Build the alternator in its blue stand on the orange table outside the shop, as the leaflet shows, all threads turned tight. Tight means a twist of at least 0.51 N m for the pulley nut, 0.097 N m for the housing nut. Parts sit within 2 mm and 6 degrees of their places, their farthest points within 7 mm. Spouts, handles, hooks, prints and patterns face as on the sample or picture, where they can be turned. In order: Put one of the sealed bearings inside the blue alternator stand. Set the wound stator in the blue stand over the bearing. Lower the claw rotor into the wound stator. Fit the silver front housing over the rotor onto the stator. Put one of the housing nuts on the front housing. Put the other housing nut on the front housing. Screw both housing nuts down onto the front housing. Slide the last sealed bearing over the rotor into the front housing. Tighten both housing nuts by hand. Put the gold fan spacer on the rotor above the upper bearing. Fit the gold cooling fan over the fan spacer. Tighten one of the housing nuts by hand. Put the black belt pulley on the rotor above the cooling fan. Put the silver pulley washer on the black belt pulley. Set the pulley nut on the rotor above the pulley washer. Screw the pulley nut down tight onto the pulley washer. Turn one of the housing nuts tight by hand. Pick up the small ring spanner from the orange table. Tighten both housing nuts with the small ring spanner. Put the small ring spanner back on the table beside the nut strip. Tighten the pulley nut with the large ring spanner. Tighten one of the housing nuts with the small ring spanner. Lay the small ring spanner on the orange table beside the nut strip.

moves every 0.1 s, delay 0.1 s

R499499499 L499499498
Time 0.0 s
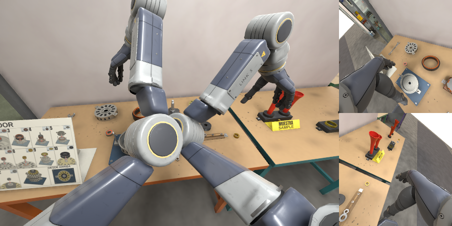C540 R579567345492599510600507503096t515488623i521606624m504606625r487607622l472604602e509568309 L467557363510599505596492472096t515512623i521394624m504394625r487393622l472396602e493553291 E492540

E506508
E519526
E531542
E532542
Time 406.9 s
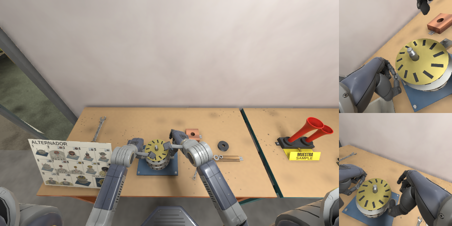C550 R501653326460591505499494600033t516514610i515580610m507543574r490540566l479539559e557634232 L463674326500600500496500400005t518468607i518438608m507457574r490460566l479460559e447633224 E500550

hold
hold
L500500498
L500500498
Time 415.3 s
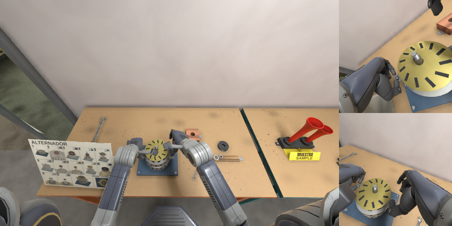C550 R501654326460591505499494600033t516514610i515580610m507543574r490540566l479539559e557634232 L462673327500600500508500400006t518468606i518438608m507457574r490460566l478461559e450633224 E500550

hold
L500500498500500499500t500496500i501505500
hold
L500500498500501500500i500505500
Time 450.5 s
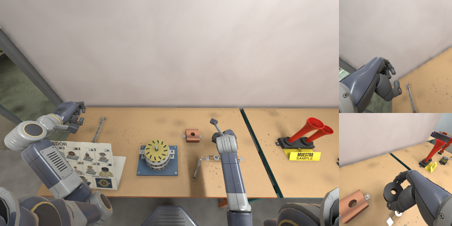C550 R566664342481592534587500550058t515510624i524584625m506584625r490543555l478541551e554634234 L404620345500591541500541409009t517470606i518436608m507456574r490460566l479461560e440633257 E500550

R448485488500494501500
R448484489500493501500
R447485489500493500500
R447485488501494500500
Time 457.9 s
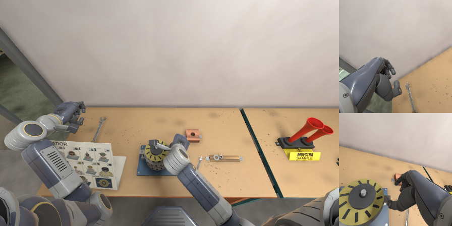C550 R508659326483597516539491591032t515514625i515578626m506543574r490540566l479539560e557635239 L404620345500591541500541409009t517470606i518436608m507456574r490460566l479461560e440633257 E500550

R540515502500486490500t500498500i500499500
R540515501500486489500t500504499i500493499m500500499l500500499
R540515501500486489500t500502500i499500500m500500501l500501500
R540515501500485489500t500507499i500494499m500500499r500500499l500500499
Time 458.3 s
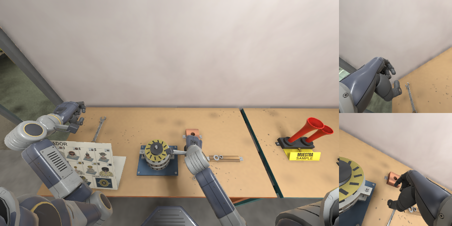C550 R526666327496599513517488598027t515516624i515574625m506543574r490540566l479539559e558633226 L404620345500591541500541409009t517470606i518436608m507456574r490460566l479461560e441633257 E500550

R540515501500485489500t499500500i500503500m500500501r499500500l500500501
R540516500500485489500t500499500
R540516500500485489500r500500501
R540515501500486489500
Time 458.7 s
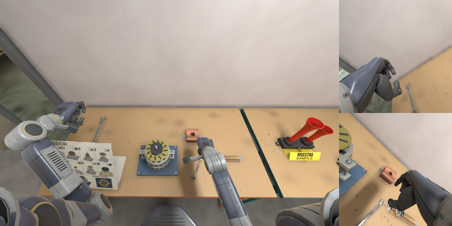C550 R544673328509599513493487599027t515518624i515576625m506543575r490540566l479539560e557631220 L404620345500591541500541409009t517470606i518436608m507456574r490460566l479461560e441633257 E500550

R539515501501486489500
R537515500500485489500
R534514500500485489500l500500499
R530513500500485489500
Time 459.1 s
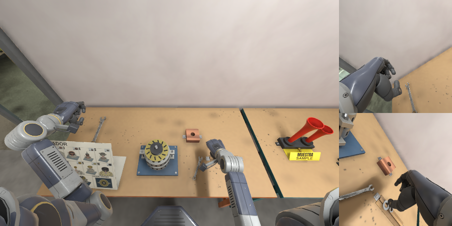C550 R560679329521596517470490595028t515517624i515577625m506543575r490540566l479539560e557631219 L404620345500591541500541409009t517470606i518436608m507456574r490460566l479461560e440633257 E500550

R529513500500487490500
R528513500500489491500
R520515499500491493500
R512515499500494496500
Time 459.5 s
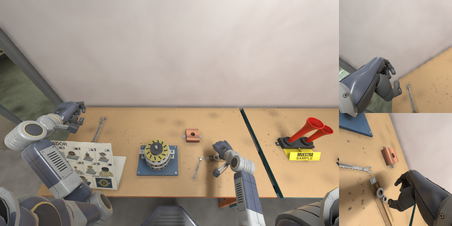C550 R573685330531593521452495588028t515517624i515577625m506543575r490540566l478539559e556632222 L404620345500591541500541409009t517470606i518436608m507456574r490460566l479461560e440633257 E500550

R506509499500497498500
R502503499
hold
hold
hold
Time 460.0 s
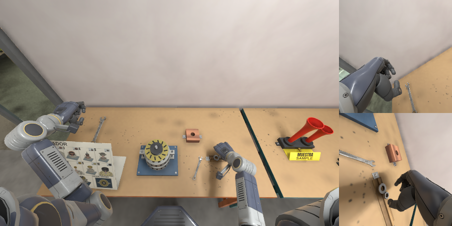C550 R575689330532592523449497586028t515517624i515577625m506543575r490540566l478539559e556632223 L404620345500591541500541409009t517470606i518436608m507456574r490460566l479461560e440633257 E500550

hold
hold
R499500499
hold
R500500499
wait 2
R494506497
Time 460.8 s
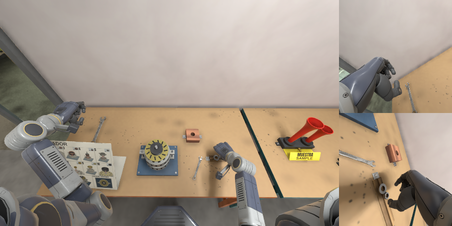C550 R575689330532592523449497586028t515517624i515577625m506543575r490540566l478539559e556632223 L404620345500591541500541409009t517470606i518436608m507456574r490460566l479461560e440633257 E500550

R488512495
R489516495
R493516497
R497514498
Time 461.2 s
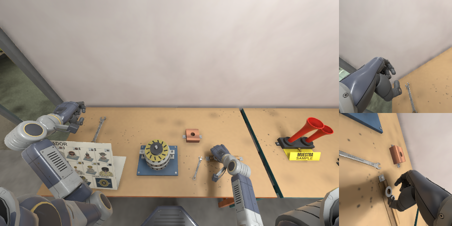C550 R571694328532592523449497586028t515517624i515577625m506543575r490540566l478539559e557632222 L404620345500591541500541409009t517470606i518436608m507456574r490460566l479461560e440633257 E500550

R499509499
R501504499
hold
hold
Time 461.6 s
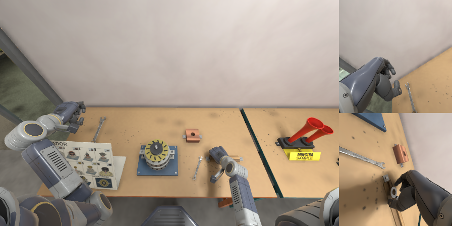C550 R571698328532592523449497586028t515517624i515577625m506543575r490540566l478539559e557632222 L404620345500591541500541409009t517470606i518436608m507456574r490460566l479461560e440633257 E500550

hold
Rt500505500i500496500
hold
Ri500496500
Rt500504500i500496500
Ri500496500
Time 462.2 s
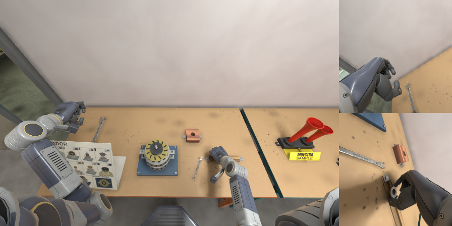C550 R571698328532592523449497586021t515522624i515573625m506543575r490540566l478539559e557632222 L404620345500591541500541409009t517470606i518436608m507456574r490460566l479461560e440633257 E500550

Rt500503500i500496500
Rt500501500i500496500
Rt500503500i500498500m500500499r500500499
Rt500506499i500496499m500500497r500500497l501500498
hold
Rt500508499i500494499m500500497r500500497l501500497
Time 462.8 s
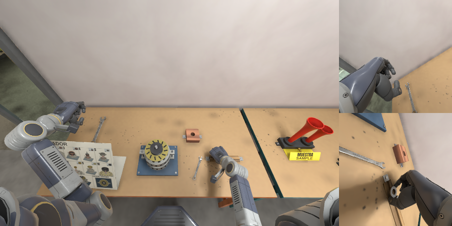C550 R571698328532592523449497586018t515524625i515570625m506543573r490540565l479539559e557632222 L404620345500591541500541409009t517470606i518436608m507456574r490460566l479461560e440633257 E500550

Rm500500497r500500497
Ri501494499m500500497r500500497l500500498
Rm500500497r500500497l500501498
R500500500m500500497l500501498
